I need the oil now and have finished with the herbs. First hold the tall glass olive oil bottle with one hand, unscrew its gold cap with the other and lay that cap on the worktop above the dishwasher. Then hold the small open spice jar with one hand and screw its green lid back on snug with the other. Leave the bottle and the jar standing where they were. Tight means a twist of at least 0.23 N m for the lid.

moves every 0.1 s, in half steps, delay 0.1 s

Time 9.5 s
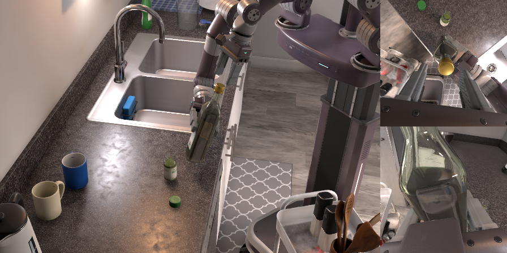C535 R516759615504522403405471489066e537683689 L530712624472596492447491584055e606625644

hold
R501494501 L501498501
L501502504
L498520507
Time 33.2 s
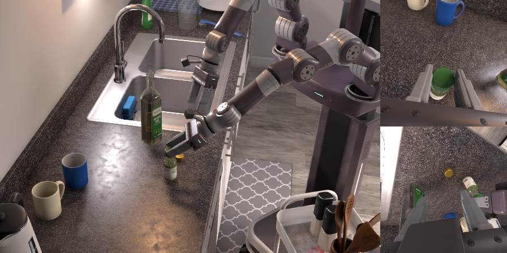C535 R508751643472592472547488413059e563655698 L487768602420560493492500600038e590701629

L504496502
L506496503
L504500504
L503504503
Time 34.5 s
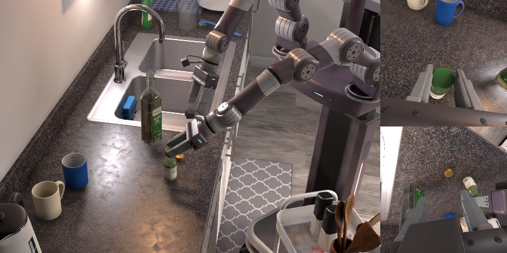C535 R508751643472592472547488413059e563655698 L487768602420560493492500600038e590701629

L497496500500500497500
L496498501502500487500
L496500501503500477500
L499502501502500473500
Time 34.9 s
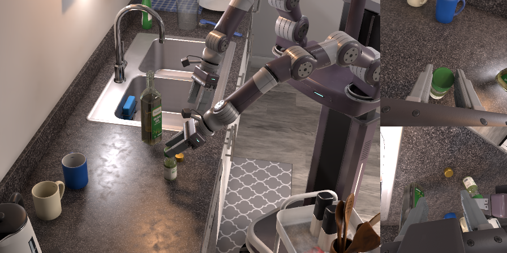C535 R508751643472592472547488413059e563655698 L486768602424565494492500600038e587698629

L503502500501500475500
L504502499500498483500
hold
L506500500
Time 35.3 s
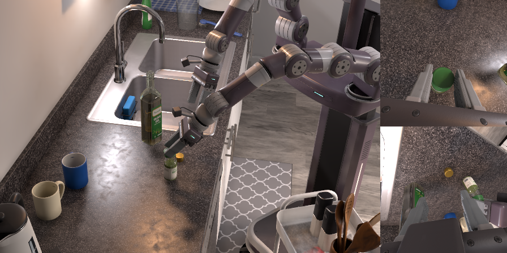C535 R508751643472592472547488413059e563655698 L485768602435576495492500600038e583696628

L510500502
L510502502
L508502503501500501500
L504498504501502513500
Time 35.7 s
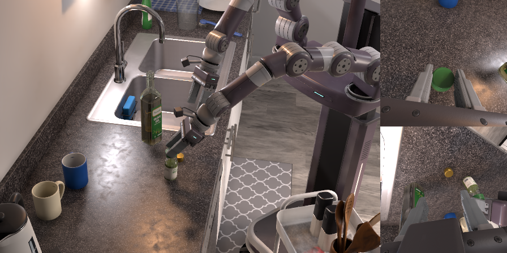C535 R508751643472592472547488413059e563655698 L487769602435576495492500600038e583695628

L501492504498502524500
L503494500496500528500
L504496499498500527500
L503496497498500518500
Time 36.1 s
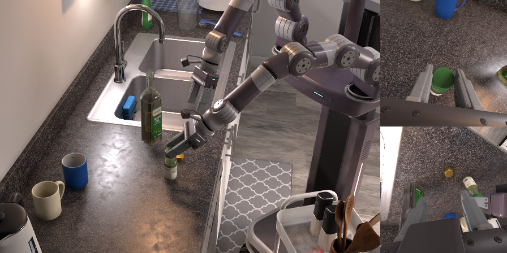C535 R508751643472592472547488413059e563655698 L487769602424564494492500600038e585695628

L500500500
hold
hold
hold
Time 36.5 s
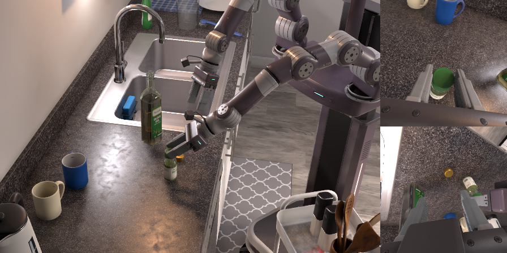C535 R508751643472592472547488413059e563655698 L487770602420560494492500600038e588698628

hold
L504500502
L504504502
L503506500
L501506501
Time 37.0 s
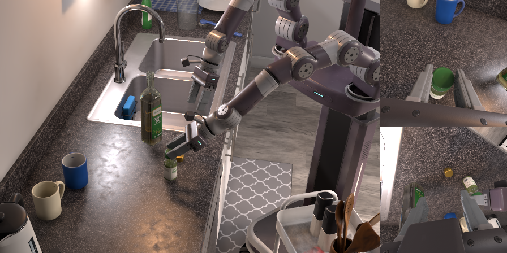C535 R508751643472592472547488413059e563655698 L487770602420560494492500600038e588699628

L503508503
L504508502
L504498502
hold
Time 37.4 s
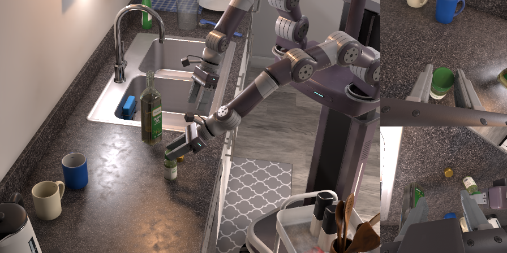C535 R508751643472592472547488413059e563655698 L487771602420560494492500600038e588700628

L501498501
hold
hold
hold
L501498501500500500534
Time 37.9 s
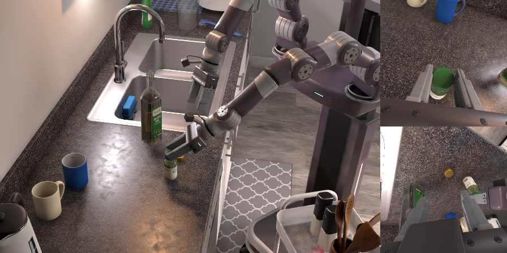C535 R508751643472592472547488413059e563655698 L487771602420560494492500600038e588700628

hold
hold
L504496502
hold
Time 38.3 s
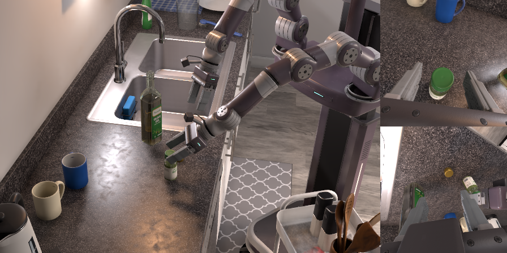C535 R508751643472592472547488413059e563655698 L487771602421561494492500600072e587700628

L503506500498500507500
L501518501500500517500
L500530500498500527500
L499538501496500534500
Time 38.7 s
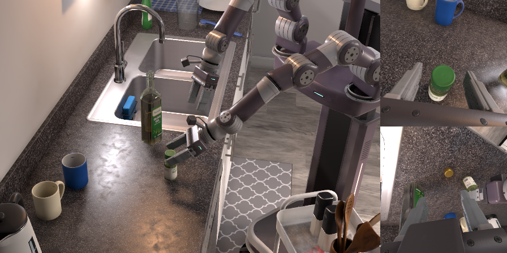C535 R508751643472592472547488413059e563655698 L486774602416554494492500600072e590705629

Re499500499 L496544501496500537500e527624508
Re496502496 L494542500498500535500e511604500
Re496502496 L493536498498500530500e500580497
Re496502496 L492526497498498521500e494562497
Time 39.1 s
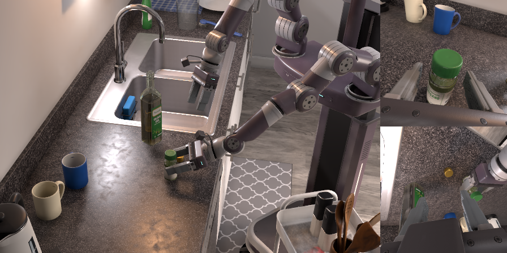C535 R508751643472592472547488413059e563655698 L485784602405532493493500600072e595729630

L496514498498498513500e496538498
hold
L501500501
L501496501499500501460
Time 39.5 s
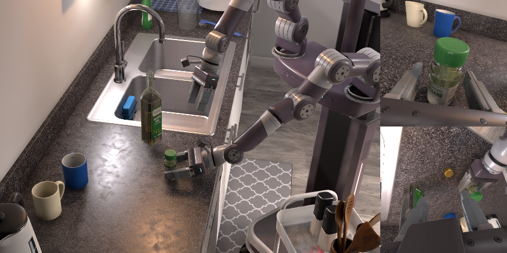C535 R508751643472592472547488413059e563655698 L484787602403524492492500600072e594737630

L503498503500500500460
L501498501500500500460
L501498501500500500490
L503498500500500500490
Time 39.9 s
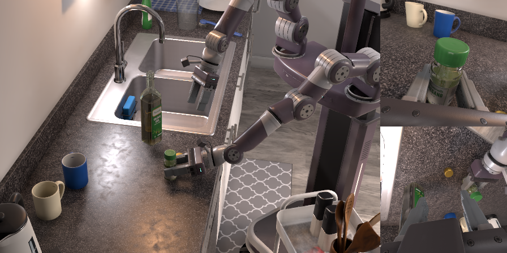C535 R508751643472592472547488413059e563655698 L483787602403524492492500600044e594737630

L503498500500500500490
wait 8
L503484500e494484497
Re497500497 L503468500e492458494
Re500504500 L501450501e487438493
Re501506499 L503448503e490442496
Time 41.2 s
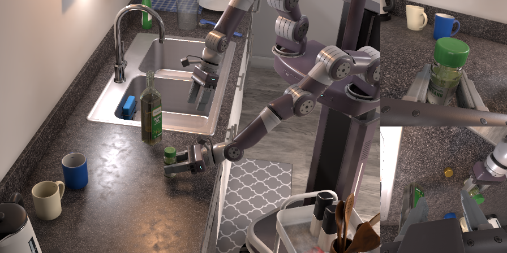C535 R508752643472592473547488413059e563655698 L484782602403524492492500600044e593729629

L501458501e494466497
Le497492497
hold
hold
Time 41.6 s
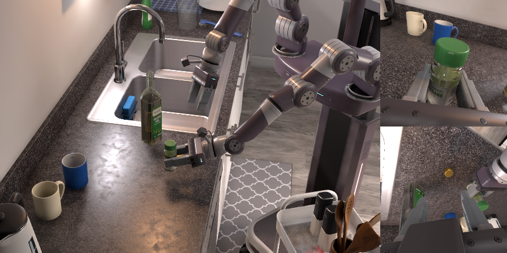C535 R508751643472592472547488413059e562654698 L484777602403525492492500600044e593724629

L526498525494504506500
L553498549487510510500
L569500567483512514500
R504498499 L575502573481514515500
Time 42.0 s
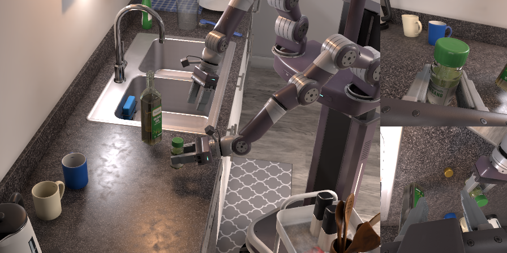C535 R508751643472592472547488413059e562654698 L491777608402520495496506600044e596723631

R506504475504496496500 L564504561484514512500
R510512449510490490500 L544504544488510508500
R512518431514488486500 L521502522494506506500
R515520423514486486500 L507500507
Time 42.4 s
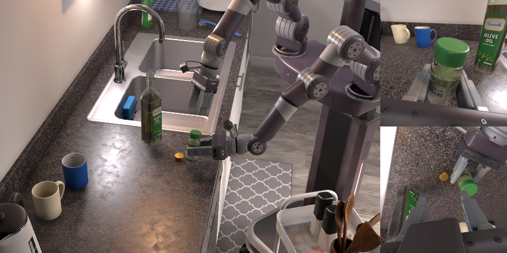C535 R510754634480595478552491415059e560661690 L503779620401512501503517599044e604721636

R511516437513490490500
R510508458509492495500
R509502480503496497500
hold
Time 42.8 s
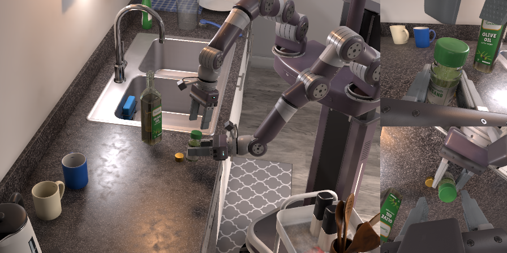C535 R511756623487598484556494418059e558669683 L503779619401511502504517599044e604721636

hold
hold
L501498501
hold
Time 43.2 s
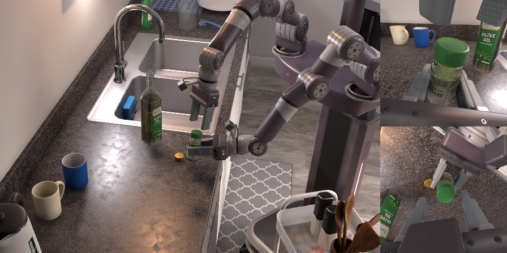C535 R512756623487598484556494417059e558670682 L503779620401511502504517599044e604721636

R500498500
L500496503
hold
hold
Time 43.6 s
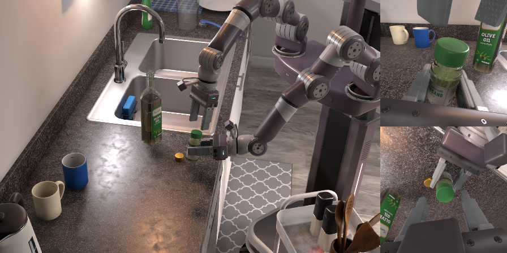C535 R511756623487598484556494417059e558670682 L503778620401511502504517599044e604721636

hold
R497516494
R492536488501500499500
R492540488 L501498501
R495532491
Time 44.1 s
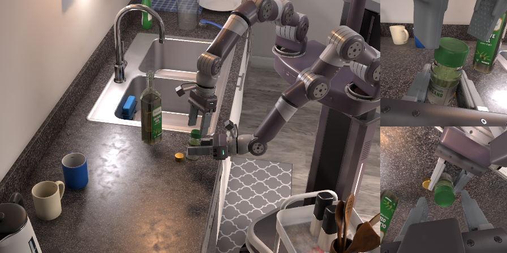C535 R510762621488598485556494417059e556674680 L503778620401512502504517599044e604721636

R499518499
hold
hold
R503498500499500501460
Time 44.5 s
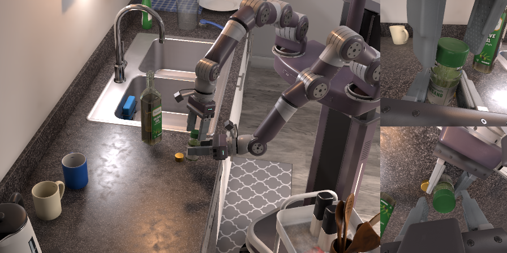C535 R509765621487598484556494417059e555678679 L503778620401511502504517599044e604721636

R503498500500500500460
R501498501500500500460
R501498501500500500490
R501498501500500500490
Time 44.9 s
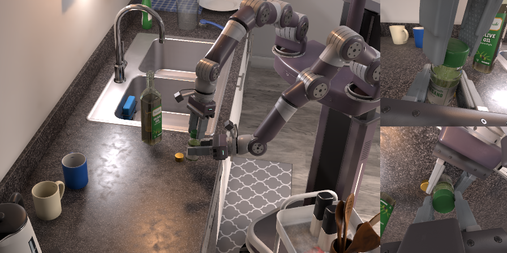C535 R509765620487598484556494417038e555678678 L503779620401512502504516599044e604721636

R501498501500500500490
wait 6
R501498501497522497500
R501498501493546493500
R501498501489574488500
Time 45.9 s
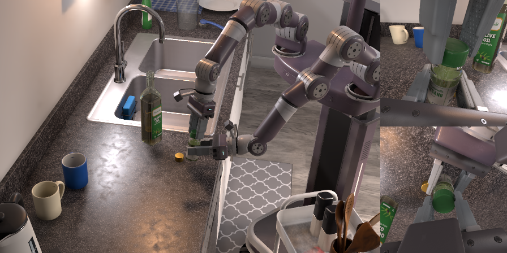C535 R509765620487598484546492412038e555678678 L503779620401512502504516599044e604721636

R501500501486594486500
R501500501486602483500
R501498501486606483500
R501498501486606483500
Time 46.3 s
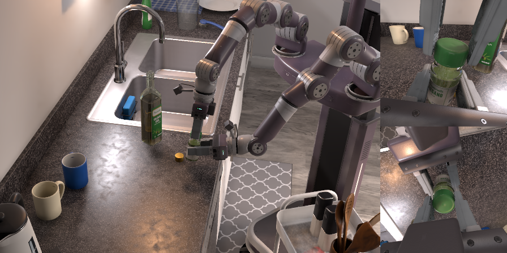C535 R509765620487598484477482405038e555678678 L503779620401512502504517599044e604721636

R501498501483606483500
R501500501483606483500
R501498501485606481500
R501498501486604483500
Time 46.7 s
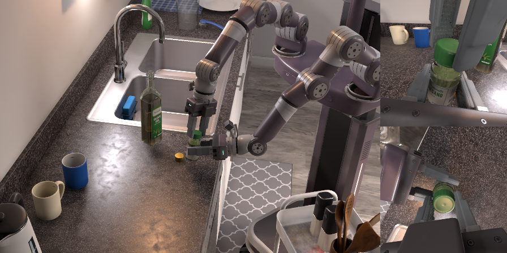C535 R509766621487598484413481454038e555678678 L503779620401512502504517598044e604721636

R503498500486606483500
R503500500483606483500
R501498501483606483500
R501498501483606483500
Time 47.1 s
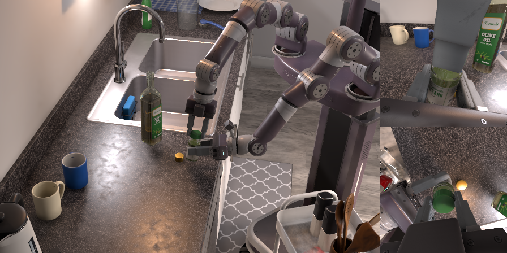C535 R509766620487598484409495541038e555678678 L503779620401511502504517598044e604721636

R501498501483606483500
R501498501485606484500
R501498501485604484500
R501498501485594484500
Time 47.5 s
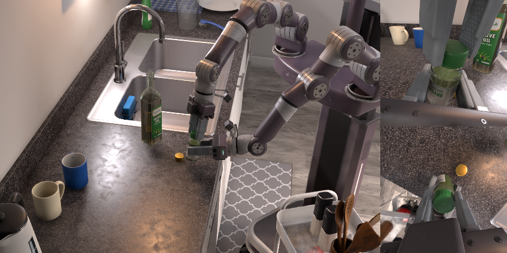C535 R509766621487598485458508590038e555678678 L503778620401511502504517599044e604721636

R501498501488580487500
R501498501490562490500
R501498501493546493500
R501498501494538494500
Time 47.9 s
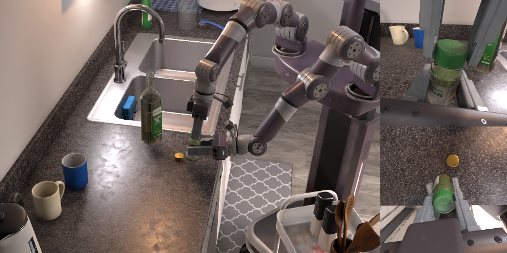C535 R509766620487598484513517598038e555678678 L503779620401511502504517598044e604721636

R501498501494538494500
R501498501494538494500
R501498501494538494500
R501498501493538496500
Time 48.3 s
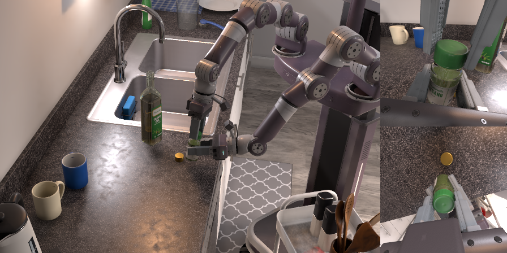C535 R509766620488598485544519588038e555679678 L503779620401512502504517599044e604721636

R501498501493538496500
R501498501494538494500
R501498501494536494500
R501498501496528496500
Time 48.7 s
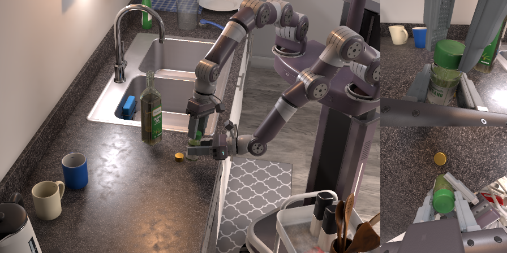C535 R509766620487598484565520573038e555679678 L503779620401512502504517598044e604721636

R501498501501494501500 L501498501500500500500
hold
hold
hold
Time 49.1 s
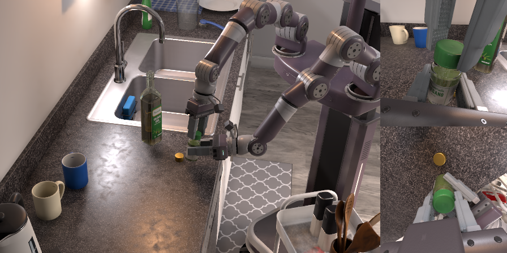C535 R509766620487598485566520572038e555679678 L503779620401511502504517599043e604721636

hold
R503498503499504499500
R503498503499508499500
L501496501
hold
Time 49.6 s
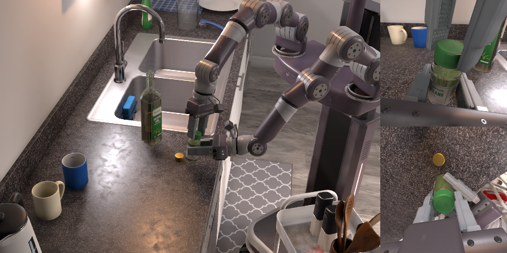C535 R509766621487598484568520571038e555679678 L503779620401512504505517598043e604721636

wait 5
R504498502
hold
hold
hold
R504498502499502499524
hold
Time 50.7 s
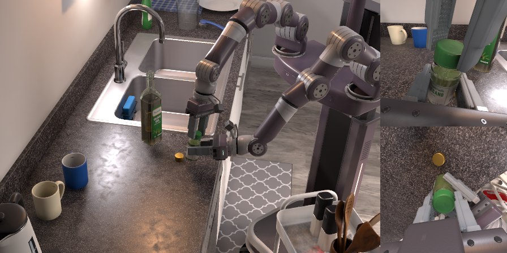C535 R509766621487598485568520571038e555678678 L503779620401512504505517598043e604721636

hold
R501498501500502500500
R501490504
R506478506
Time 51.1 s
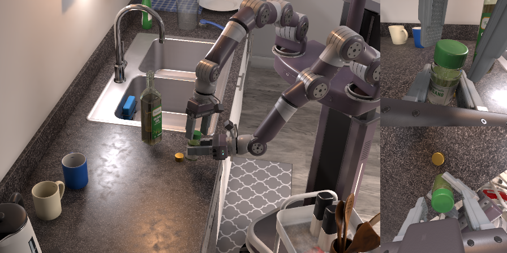C535 R509766621487598484569520570062e555678678 L503779620401512502504517598043e604721636

R507462507
R508450509
R501454516497492506503 L494498494501498499500
R488476528493478515500 L482498481504496496500
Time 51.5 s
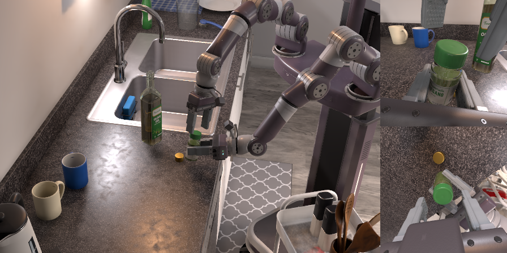C535 R510759622487598484569520570062e557673680 L503779620401512503504517598043e604721636

R474492539489464527504 L467498468509492495500
R466496549491454537500 L456500456512488492500
R462494553492450544504 L452500452513488490500
R462492556493452548500e499484525 L453498451513488490500e462506478
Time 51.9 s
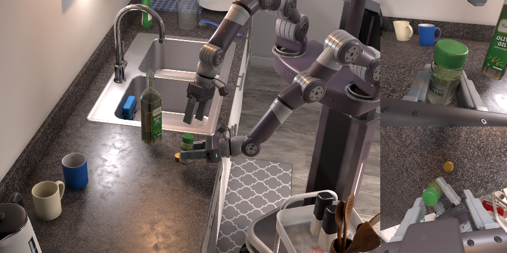C535 R505756629475593473544536582069e558664689 L495779613401516498500511599043e600723634

R465492550497462547504 L460500458512490492500
R474492539500472538500 L474502470509492495500
R482492528502478531500 L484504480506494494500
R484494526503480530505 L486504483504496496500
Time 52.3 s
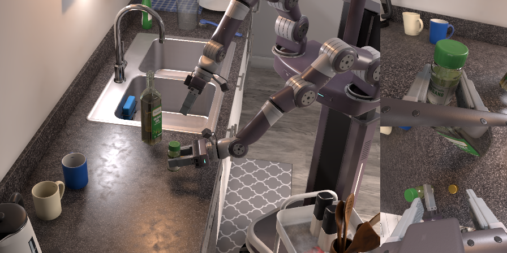C535 R498755639457580460504547588077e559660697 L486780604403522493493502600043e593725630

R479494531505482531500 L492508488
R476494536506480536500 L497516494503498500500
R476494536508478537500 L500520500
R478494535508480537504 L501518501
